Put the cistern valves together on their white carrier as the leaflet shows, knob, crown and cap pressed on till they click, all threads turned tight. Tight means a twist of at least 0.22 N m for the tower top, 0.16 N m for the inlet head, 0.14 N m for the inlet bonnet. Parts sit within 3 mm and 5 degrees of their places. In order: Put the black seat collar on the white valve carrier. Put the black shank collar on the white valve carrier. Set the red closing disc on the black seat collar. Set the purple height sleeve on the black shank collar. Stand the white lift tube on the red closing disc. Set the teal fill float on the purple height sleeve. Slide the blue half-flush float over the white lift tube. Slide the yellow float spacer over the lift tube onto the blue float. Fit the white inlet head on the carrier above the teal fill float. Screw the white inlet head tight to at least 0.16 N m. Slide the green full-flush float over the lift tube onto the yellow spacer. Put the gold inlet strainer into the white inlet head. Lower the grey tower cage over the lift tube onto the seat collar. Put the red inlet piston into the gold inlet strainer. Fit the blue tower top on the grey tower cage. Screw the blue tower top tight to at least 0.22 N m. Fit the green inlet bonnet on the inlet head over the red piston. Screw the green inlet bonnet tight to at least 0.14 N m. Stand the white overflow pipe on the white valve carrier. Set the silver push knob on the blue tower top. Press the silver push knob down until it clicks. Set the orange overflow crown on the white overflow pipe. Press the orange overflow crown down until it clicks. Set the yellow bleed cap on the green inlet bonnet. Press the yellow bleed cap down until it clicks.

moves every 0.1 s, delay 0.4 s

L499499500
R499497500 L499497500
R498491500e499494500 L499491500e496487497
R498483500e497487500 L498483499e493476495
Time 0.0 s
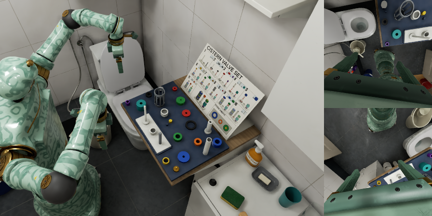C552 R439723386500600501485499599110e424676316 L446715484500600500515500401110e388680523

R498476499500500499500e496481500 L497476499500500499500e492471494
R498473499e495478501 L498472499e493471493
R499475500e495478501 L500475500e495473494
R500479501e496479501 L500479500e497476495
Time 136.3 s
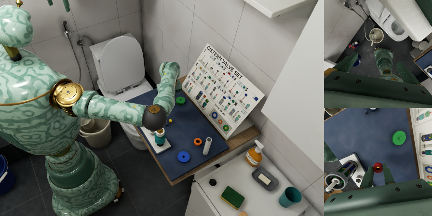C552 R505750448501600501593499538026e488685379 L363685558500600501586500449110e297645529

R489489449499484500500
R490492453499486500500
R492497463499489501500
R495502476499492501500
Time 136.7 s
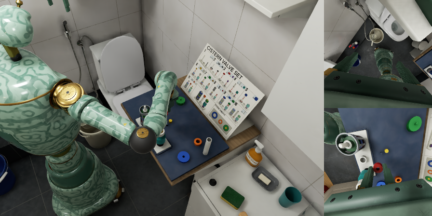C552 R500744427500600501581499558026e478688359 L363685558500600501586500449110e297645529

R498503488
R499501496
hold
hold
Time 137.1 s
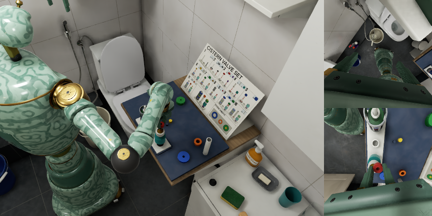C552 R495740409500600501568499573026e465691344 L363685558500600501586500449110e297645529

R500501500499500501500
R500504500498499502500
R500505500498499503500
R500505500497500504500
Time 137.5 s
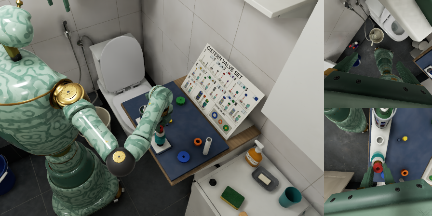C552 R495741406500600500565500576026e463691342 L363685558500600501586500449110e297645529

R499504500497500505500
R499502499497500505500e507501506
R500501499
hold
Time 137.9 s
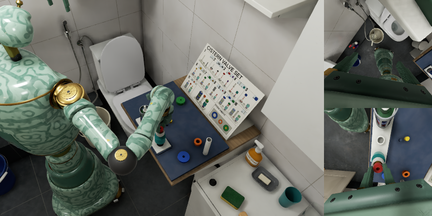C552 R495743406496600498564504576026e464690343 L363685558500600501586500449110e297645529

R500500500
R501500501
R501501501501500498500
R500502500503500495500
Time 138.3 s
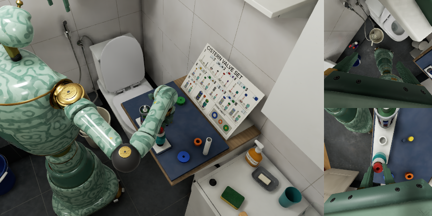C552 R495744406491599494564510576026e467690345 L363685558500600501586500449110e297645529

R499503499504500493500
R499503499504500494500
R499503499
R500502500501500498500
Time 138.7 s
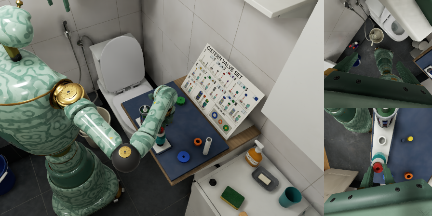C552 R495744406493600495564509576026e467690345 L363685558500600501586500449110e297645529

hold
hold
hold
R500500499500500500510
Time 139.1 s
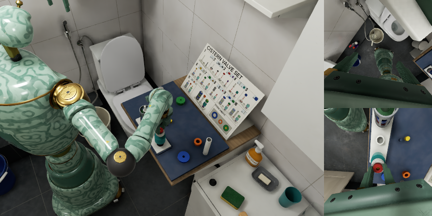C552 R495746406499600499565501576026e463692342 L363685558500600501586500449110e297645529

hold
R499500500
hold
R500495499
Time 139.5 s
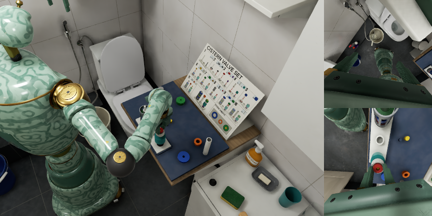C552 R495746406500600500565500576027e463692342 L363685558500600501586500449110e297645529

R503488498500498500500
R509488495500496500504
R516496490500495500500
R525509484500493500517e499502498
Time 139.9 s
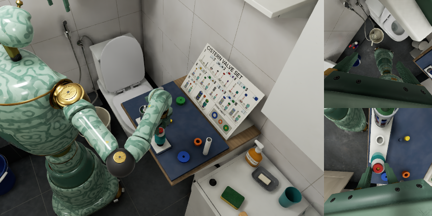C552 R495746406500600500565500576036e463692342 L363685558500600501586500449110e297645529

R533522479500491500500e500504500
R536531477500489500515e503502502
R535536478500488500500e506503504
R533539480500488499500e507505507 Le501501501
